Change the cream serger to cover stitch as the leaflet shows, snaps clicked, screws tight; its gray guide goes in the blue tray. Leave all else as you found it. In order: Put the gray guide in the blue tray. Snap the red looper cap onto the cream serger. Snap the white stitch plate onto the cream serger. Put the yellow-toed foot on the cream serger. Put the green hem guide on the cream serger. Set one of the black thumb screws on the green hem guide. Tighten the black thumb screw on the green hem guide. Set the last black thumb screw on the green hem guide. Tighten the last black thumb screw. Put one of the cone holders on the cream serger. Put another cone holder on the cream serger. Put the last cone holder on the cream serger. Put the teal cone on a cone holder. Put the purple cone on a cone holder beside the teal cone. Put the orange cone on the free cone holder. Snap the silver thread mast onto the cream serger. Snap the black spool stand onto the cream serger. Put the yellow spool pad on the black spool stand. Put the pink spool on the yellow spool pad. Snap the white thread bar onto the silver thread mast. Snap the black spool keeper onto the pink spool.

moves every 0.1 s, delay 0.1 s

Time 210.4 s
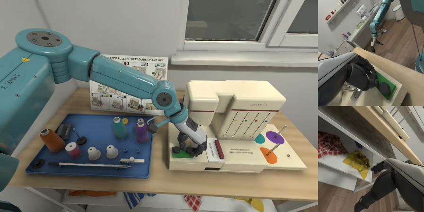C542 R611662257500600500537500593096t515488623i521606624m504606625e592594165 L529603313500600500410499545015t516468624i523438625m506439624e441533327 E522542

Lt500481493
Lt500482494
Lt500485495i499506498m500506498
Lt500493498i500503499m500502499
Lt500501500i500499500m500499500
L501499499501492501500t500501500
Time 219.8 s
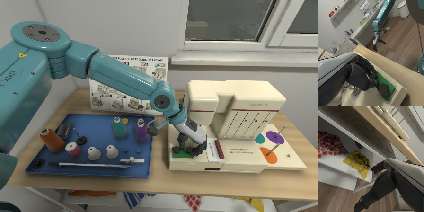C542 R611662256500600500537500593096t515488623i521606624m504606625e592593165 L529603313500600500406500535015t515468624i524439625m506438625e442525326 E522542

hold
L500500500500502500500
hold
Lt500486496m500505498
Lt500493498i499503499m500503499
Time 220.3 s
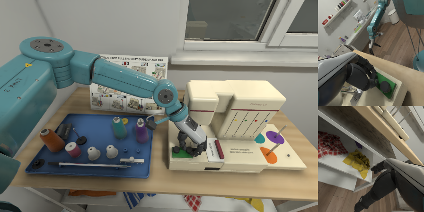C542 R611662257500600500537500593096t515488623i521606624m504606625e592593165 L529603313500600500411500545015t515468624i524438625m506438625e441533327 E522542

Lt500501500i500499500m500499500
L501500500501493500500
L501500500501483501500t500501500i500498500m500498500e502477497
L500500500500476500500t500501500i500498500m500498500
L499500499500474500500t500501500i500498500m500498500e504472495
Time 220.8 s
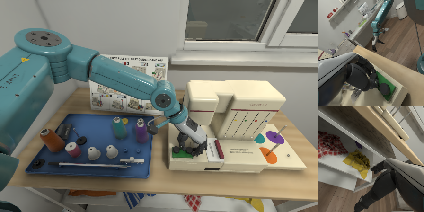C542 R611663257500600500537500593096t515488623i521606624m504606625e592594166 L529604313499600501403499525020t515471625i524436625m506436625e442525326 E522542

L499500498499474500500e500491498
L500500498499471500500t500501500i500501500e491517503
L500500500500468500500i500501500e489535505
L500500501501465500500e498535504
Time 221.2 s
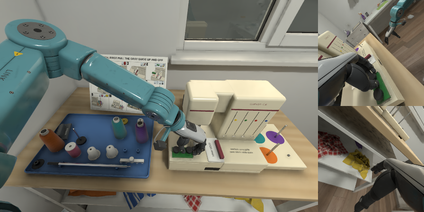C542 R611662256500600500537500593096t515488623i521606624m504606625e592593165 L529603312499600500401499484022t515472625i524436625m506434625e439529326 E522542

L501499501501457500500
L501500500501449499500i500499500
L501500500501445499500e543514501
L501500500500444500500e553506497
